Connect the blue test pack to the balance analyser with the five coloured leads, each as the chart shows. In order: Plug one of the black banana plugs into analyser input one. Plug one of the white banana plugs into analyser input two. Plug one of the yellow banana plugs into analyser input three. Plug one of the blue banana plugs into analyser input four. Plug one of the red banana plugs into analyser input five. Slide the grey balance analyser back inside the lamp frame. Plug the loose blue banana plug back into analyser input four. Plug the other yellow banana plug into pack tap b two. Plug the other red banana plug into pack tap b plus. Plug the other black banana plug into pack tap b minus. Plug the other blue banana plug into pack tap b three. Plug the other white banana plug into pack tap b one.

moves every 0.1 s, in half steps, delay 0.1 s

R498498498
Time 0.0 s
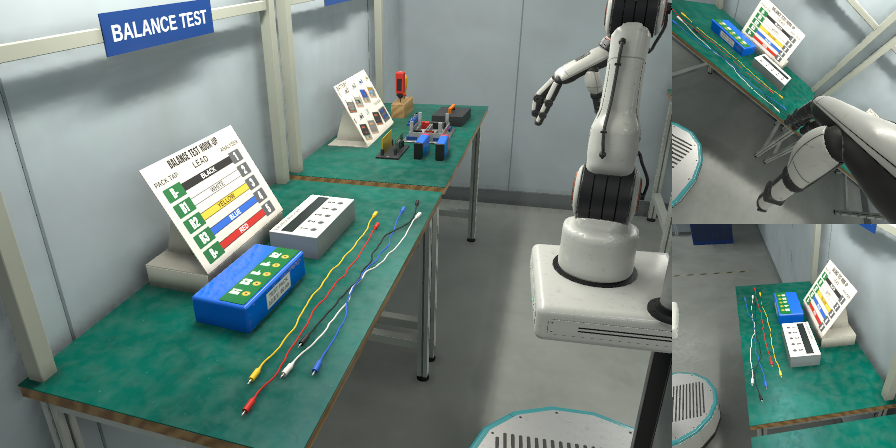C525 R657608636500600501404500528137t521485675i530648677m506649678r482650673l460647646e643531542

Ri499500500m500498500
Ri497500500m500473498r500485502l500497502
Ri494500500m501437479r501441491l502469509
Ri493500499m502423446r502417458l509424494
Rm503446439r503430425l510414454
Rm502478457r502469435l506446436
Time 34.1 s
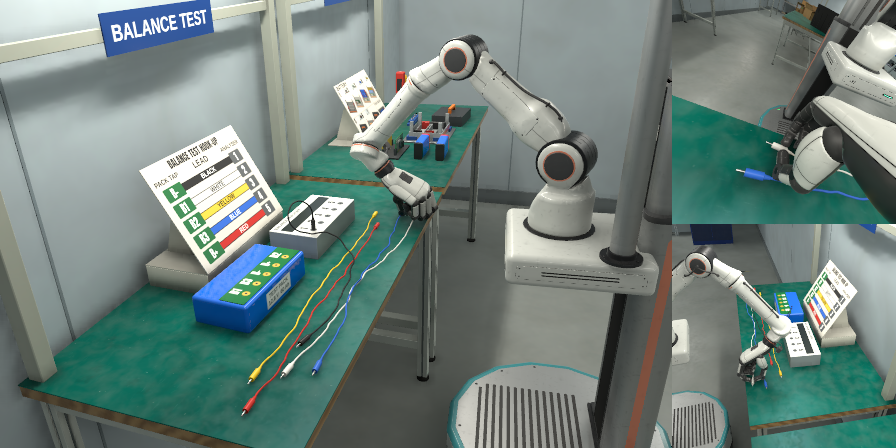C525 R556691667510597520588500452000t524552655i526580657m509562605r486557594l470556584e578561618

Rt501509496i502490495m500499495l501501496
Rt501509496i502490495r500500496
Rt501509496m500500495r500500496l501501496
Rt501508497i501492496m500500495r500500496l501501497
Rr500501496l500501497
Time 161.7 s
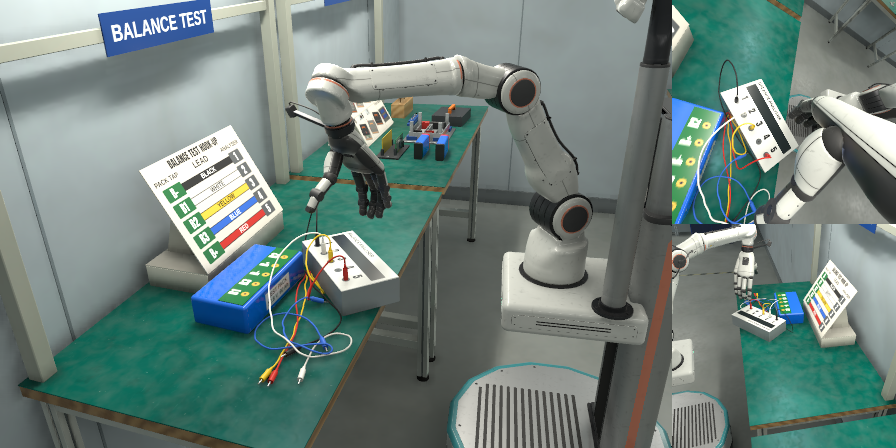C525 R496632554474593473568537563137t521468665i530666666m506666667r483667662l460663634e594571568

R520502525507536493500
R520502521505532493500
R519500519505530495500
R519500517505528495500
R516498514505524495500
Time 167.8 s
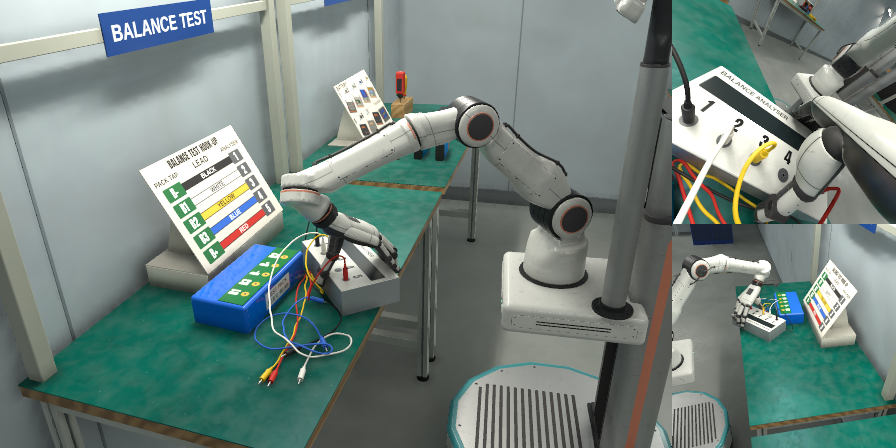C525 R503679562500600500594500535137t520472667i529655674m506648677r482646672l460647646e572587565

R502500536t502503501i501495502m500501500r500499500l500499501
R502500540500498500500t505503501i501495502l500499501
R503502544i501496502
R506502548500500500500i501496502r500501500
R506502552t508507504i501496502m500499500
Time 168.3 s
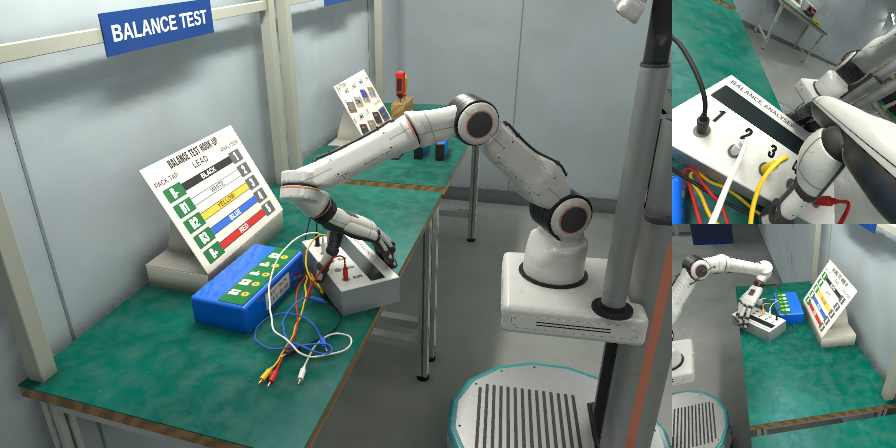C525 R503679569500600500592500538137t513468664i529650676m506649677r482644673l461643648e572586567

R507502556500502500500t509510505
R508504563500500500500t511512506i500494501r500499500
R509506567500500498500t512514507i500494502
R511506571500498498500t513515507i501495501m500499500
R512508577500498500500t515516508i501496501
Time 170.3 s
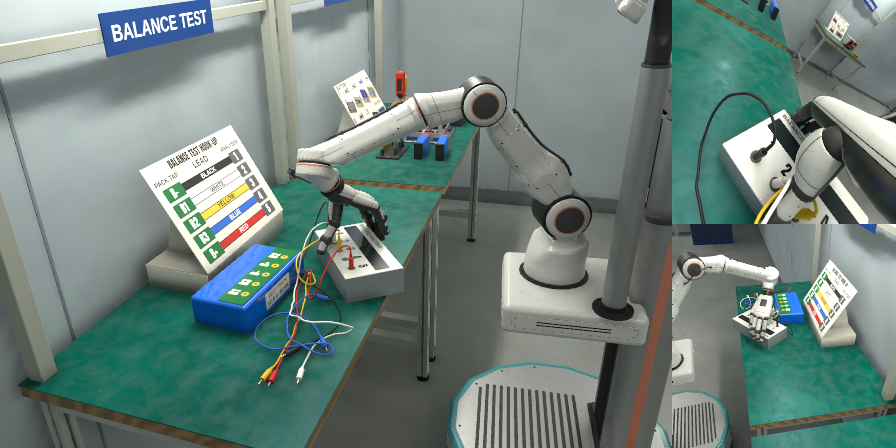C525 R502677605497600499576503564137t519460662i523659672m505649677r482645673l461642649e580579578

hold
hold
hold
hold
hold
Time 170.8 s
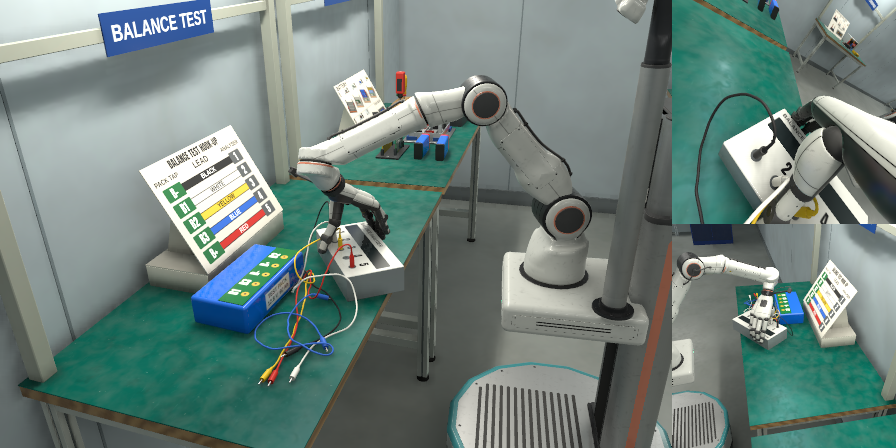C525 R502677606496600499577504564137t520462664i524661671m505649677r482645673l461642649e580579578

hold
R507514517t502510504i506487506l499502499
R506508509t501509503i504494502m500503498r500505498l499506496
R504502501503496495500t501507503i504497500m500507496r500513494l500511493
R501498494502500498500t500505502i504499498m500513493l500516489
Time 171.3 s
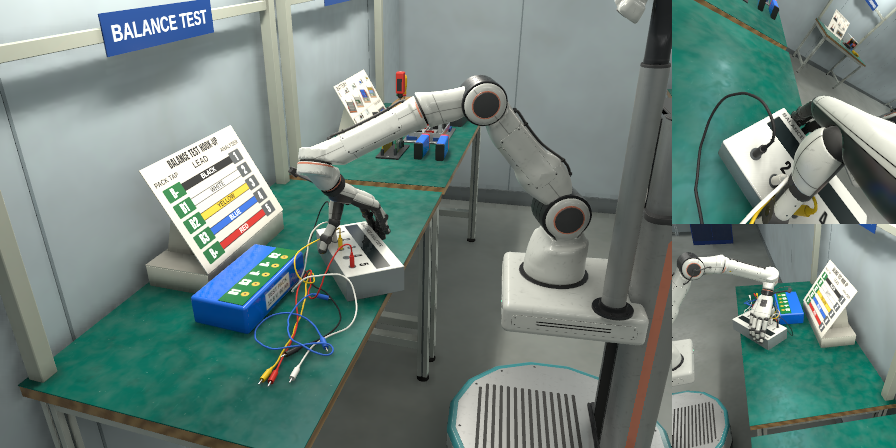C525 R502676605496600498576504564137t522466665i526664670m506652675r482651670l461645647e581579578

R503494491t499504501i504496499m500512493r500513494
R504488487502500498500t499504500i504503496m500507496r500508496
R506474477i502503498l498508494
R509462468500502500500t497503501i500502499l499505497
R513452466500504500500l499505496
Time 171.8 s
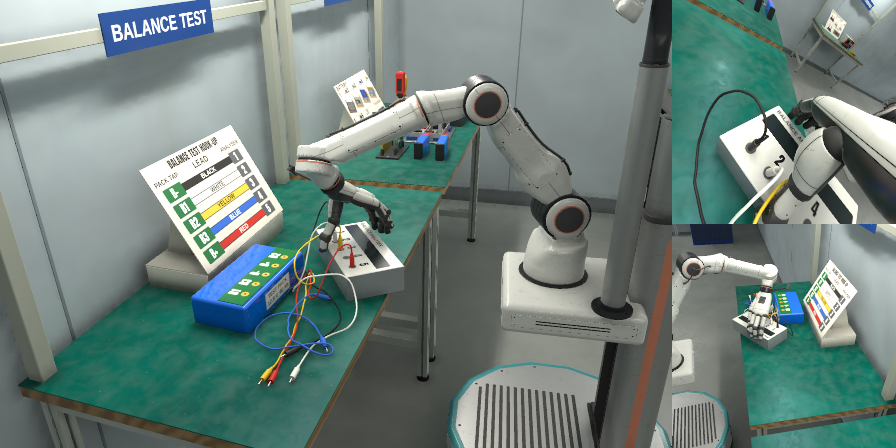C525 R503671600497600500578503563137t521471666i531664667m506663669r482664664l461658638e582578576

R515448469500504498500t500499500
R516444471500504498500
R517444477500504500500
R516440483500504500500
R514436488
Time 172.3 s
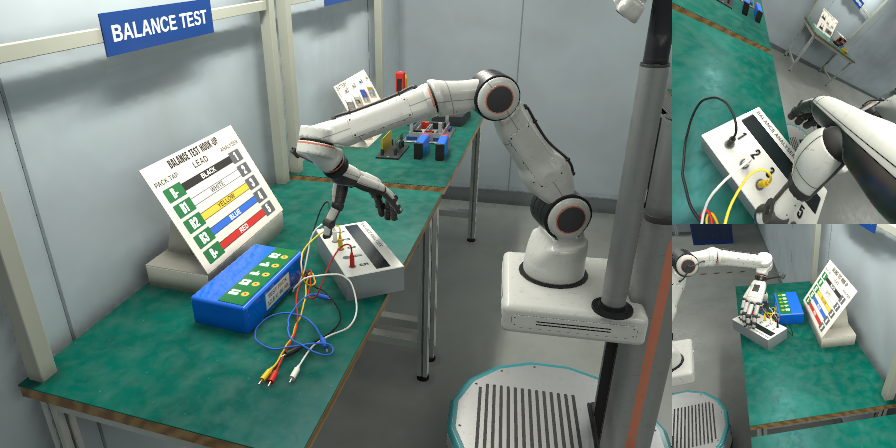C525 R507656592497600500580502560137t521470666i530663667m506663669r482664664l460661636e587574574

R513436490498502500500
R511442494
R510446496
R510456496500500498500
R506474499
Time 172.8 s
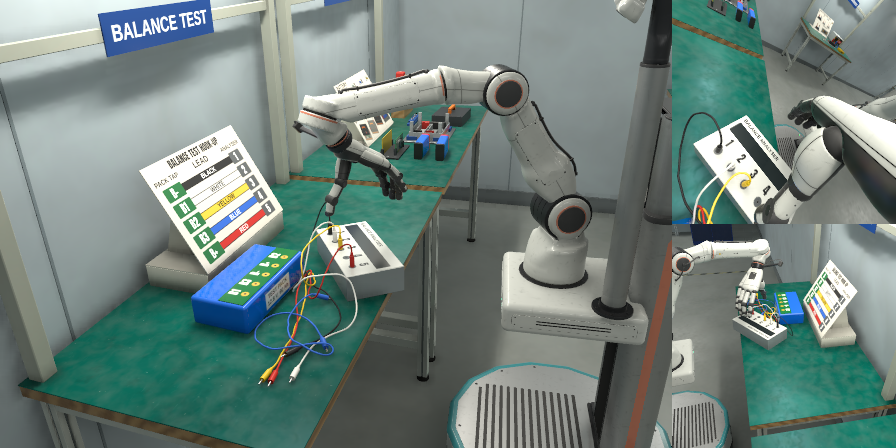C525 R509641590497600499581503559137t521470666i530663667m506663669r482664664l460661636e590572574

hold
hold
R502500502
hold
hold
R515500477502502502500t500505503i500496503m500495503r500495504l500496503
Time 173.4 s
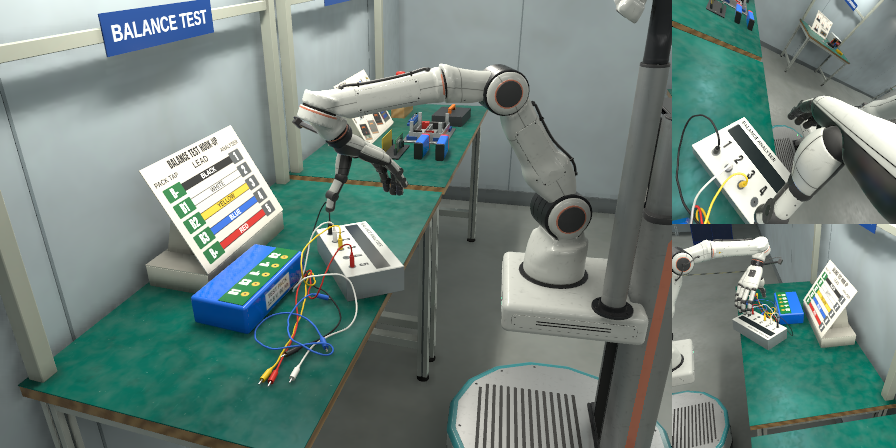C525 R509640590497600500581502559137t521470666i530663667m506663669r482664664l460661636e590572574

R527500453507506505500
R532500436509508507500i500496503m500495503r500494504l500496503
R534502432509508507500i500496503m500496503r500493504l500497503
R534504432507506505500i500496503m500496503r500494503l500496503
R536502431507506505500t500501501i500495503m500496503r500494503l500496503
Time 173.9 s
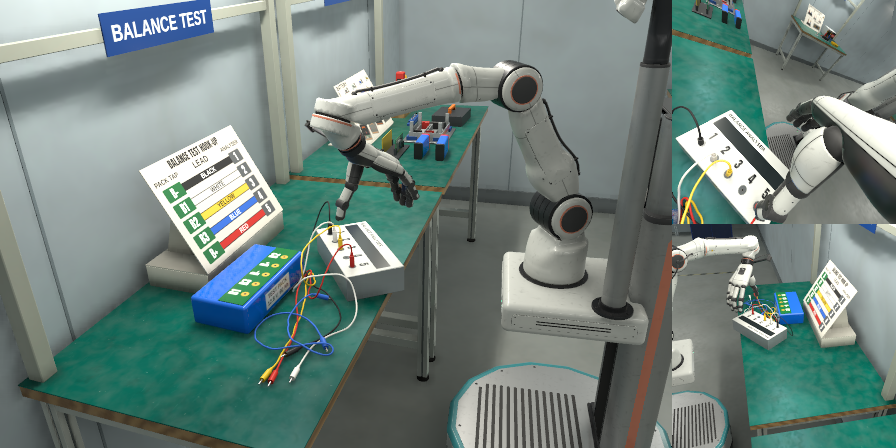C525 R516641574492599508584503554137t521475669i530657672m506656674r482655670l460655641e597569569

R537502429507508505500t500502502i500494503m500495503r500495502l500495503
R536504431507508505500t500504503i500494504m500495503r500495502l500495503
R536508431507508505500t500505503i500495503m500495502r500496501l500495503
R534510432507508505500t500505503i500496502m500495501r500495500l500496503
R532518434505508505500t500505503i500496502m500495501r500495500
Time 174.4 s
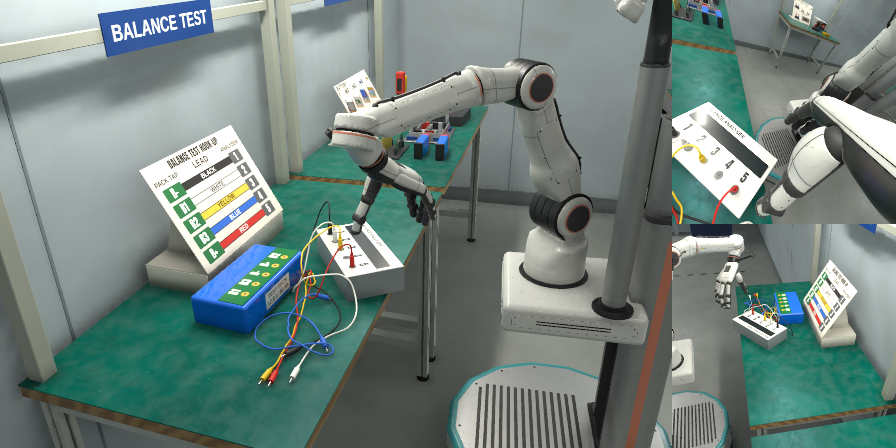C525 R525643555487598517588504548137t521480673i530649677m506648678r482647673l460647645e601568563

R528526437505506505500t500505502i500496501m500494500r500495500
R522540446507506505500t500506502i500496501m500495500r500494500l500498501
R515554457505506505500t500507502i500498500m500496500r500495500l500497502
R504564477t500508501m500495500r500495500l500499501
R497570496498502500500m500495500r500494500
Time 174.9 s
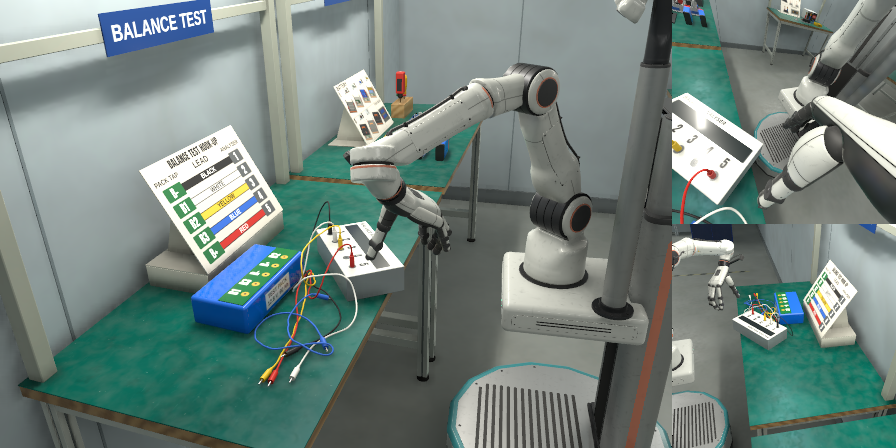C525 R530655542483596524590505543127t521490677i529637680m506641678r482638672l460644648e600570557

R491572508t500504500m500495500l500497502
R490572512t500505500m500495500r500495500l500501500
R490568514t500505500i501507498m500495500r500494500l501500500
R493560517t500505500i501510497m500495500l500497501
R495546517498498500500t500505500m500495500r500494500l500498501
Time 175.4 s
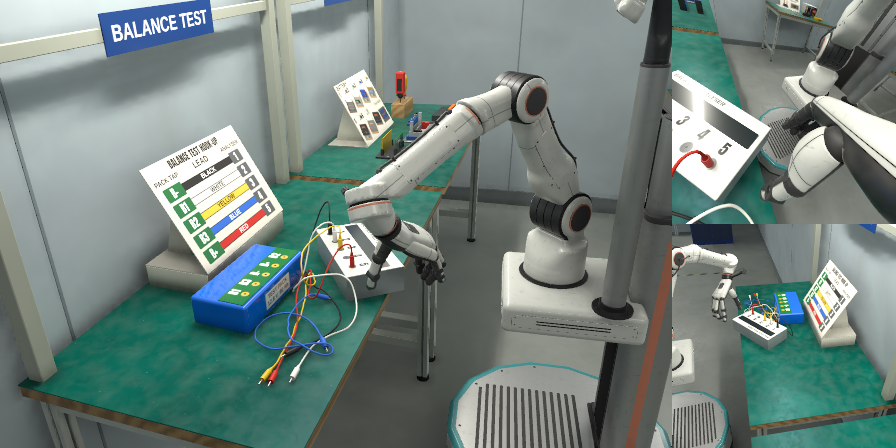C525 R527675544484596524590505542116t521498677i530638680m506632678r482629672l461642648e593574555

R498532514t500505500m500495500r500495500l500502499
R499516508t500505500m500495500r500495500l500505498
R501504504t500504500m500495500r500495500l500502499
Rt500504500m500495500r500495500l500496502
Rt500504500m500495500r500495500l500496502
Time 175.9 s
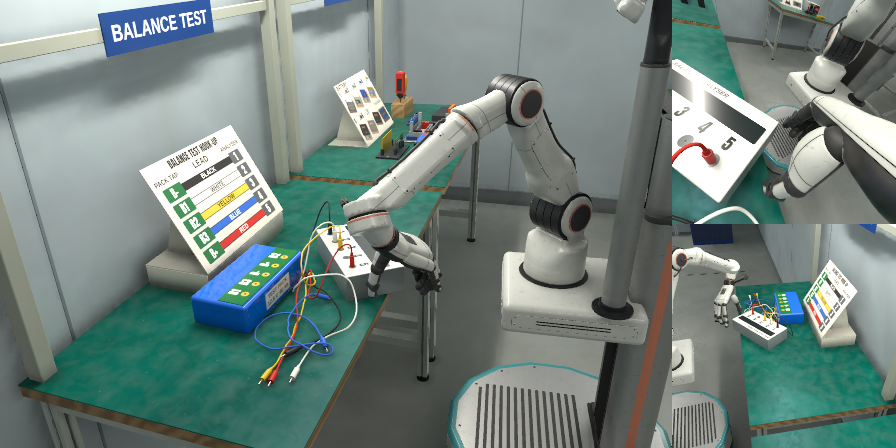C525 R526680546484596523590505543106t521505677i530641679m506624678r482621672l461642649e592574555

Rt500504500m500495500r500495500l500496502
R502498502t500504500m500495500r500495500l500495502
Rt500504500m500495500r500495500l500495502
Rt500504500m500495500r500495500l500495502
Rt500504500m500495500r500495500l499494502
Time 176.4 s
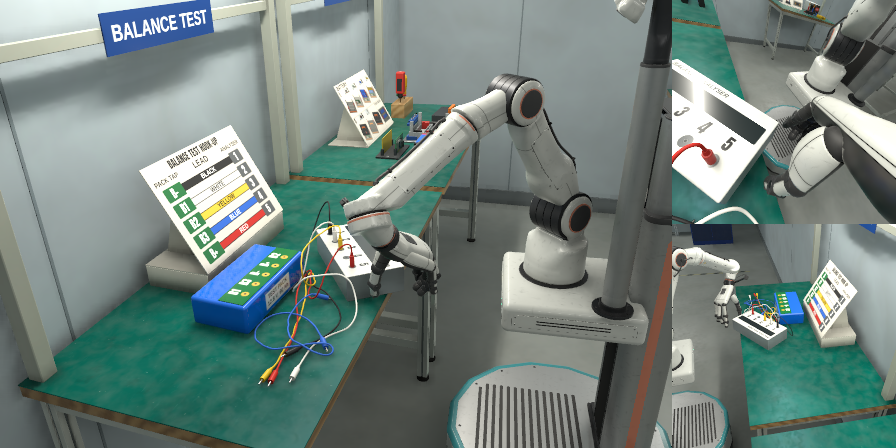C525 R526680546484596523590505543096t521511677i530641679m506617678r482613672l462630654e592574555

Rt500504500m500495500r500495500l499494501
Rt500504500m500495500r500495500
Rt500504500m500495500r500495500
Rt500504500m500495500r500495500l499504498
Rt500504500m500495500r500495500l499505498
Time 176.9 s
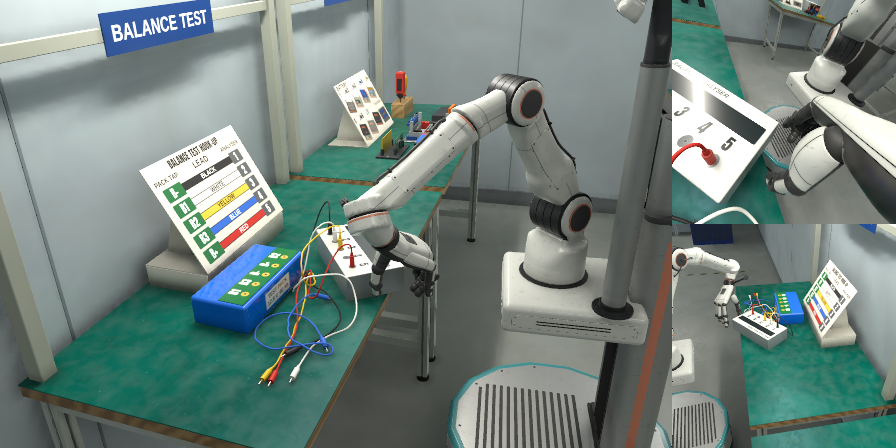C525 R526680546484596523590505543086t521517677i530641679m506609678r483605672l462619657e592574555

Rt500504500m500495500r500495500l499505498
Rt500504500m500495500r500495500l499510497
Rt500503500m500495500r500495500
Rt500503500m500495500r500495500
Rt500503500m500495500r500496500
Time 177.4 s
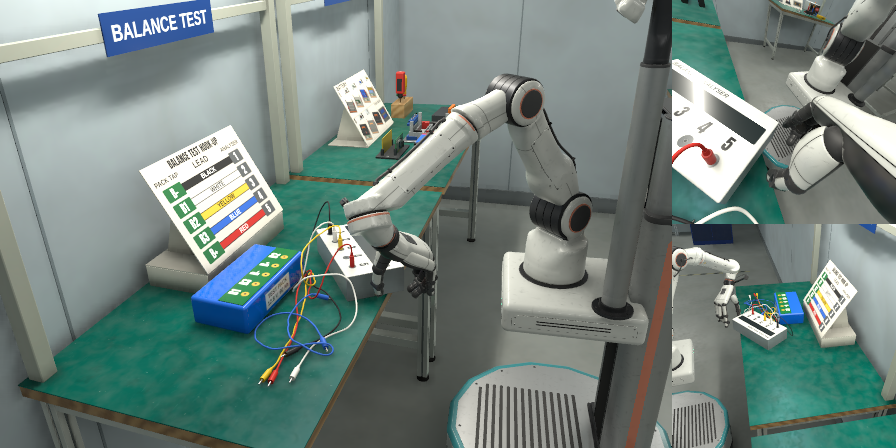C525 R526680546484596523590505543077t521523677i530641679m506600678r483597672l462625656e592574555

Rt500503500m500495500r500496500
Rt500503500m500495500r500496500
Rt500503500m500495500r500496500
Rt500503500m500495500r499496500
Rt500503500m500495500r499496500
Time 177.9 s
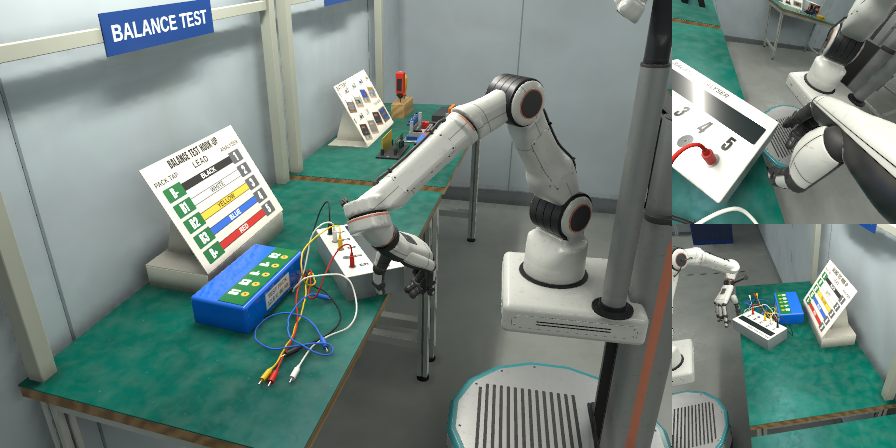C525 R526680546484596523590505543068t521527677i530641679m506592678r483591672l462625656e592574555

Rt500503500m500495500r500495500
Rt500503500m500495500r500495500
Rt500503500m499495500r500495500
Rt500503500m499495500r500495500
Rt500503500m500495500r500495500
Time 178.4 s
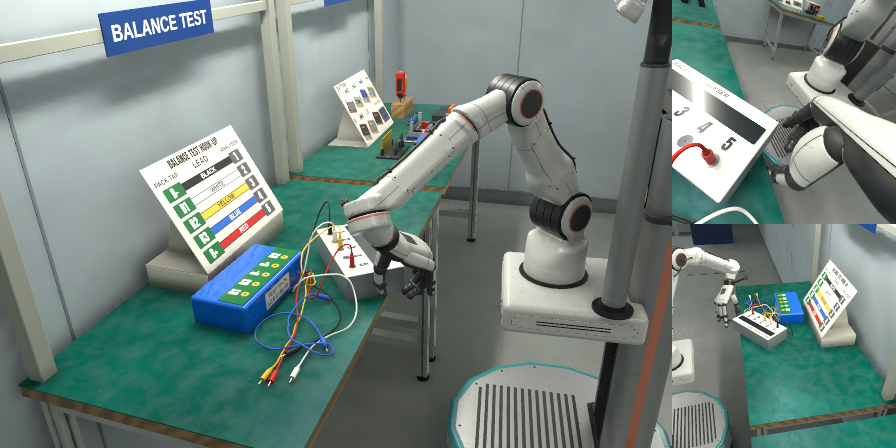C525 R526680546484596523590505543060t522531677i530641679m505584678r482584673l461625656e592574555

Rt500503500m500495500r500495500
Rt500503500m500495500r500495500
Rt500503500m500495500r500495500
Rt500503500m500494500r500495500
Rt500504500m500495500r500496500
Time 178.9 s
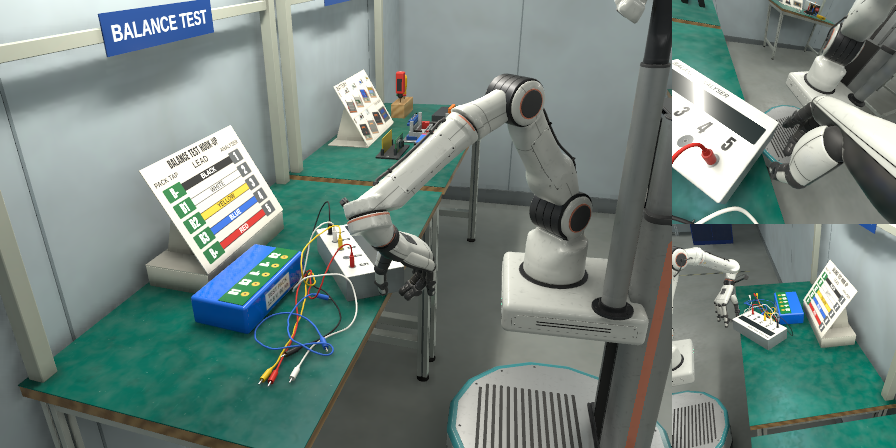C525 R526680546484596523590505543052t522536677i530641679m506576678r483577673l461625656e592574555

hold
Rt499504500
Rt499504500
hold
Rt500504500
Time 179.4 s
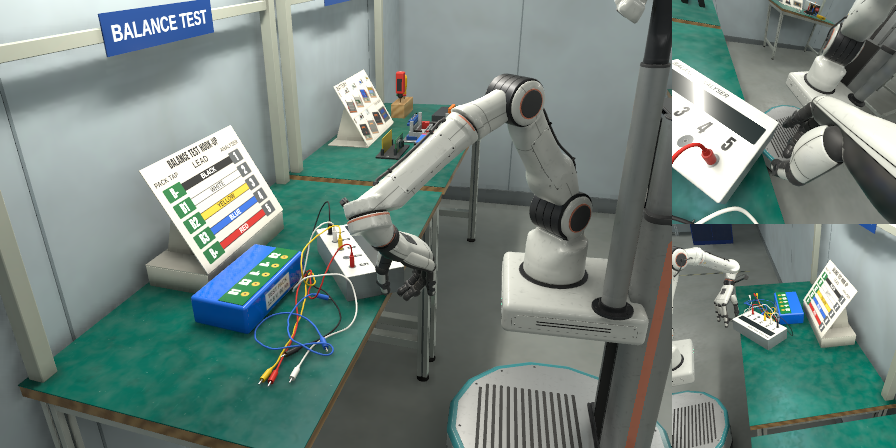C525 R526680546484596523590505543044t521541677i530641679m505573678r483574673l461625656e592574555

hold
Rt500503500
Rt500504500
hold
Rt500503500
Rt500503500l500503499
